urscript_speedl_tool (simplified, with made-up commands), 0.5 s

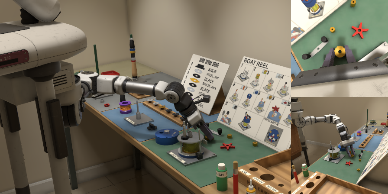R 195 716 1649, 57 82 1, 2 0 -100, 33. Camera 744, -2 31 95, 100 8 0

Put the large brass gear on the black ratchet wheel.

speedl(in_tool([0.051, 0.035, -0.128, 0.16, 0.00, -0.24]), a=5)
rq_move(254)
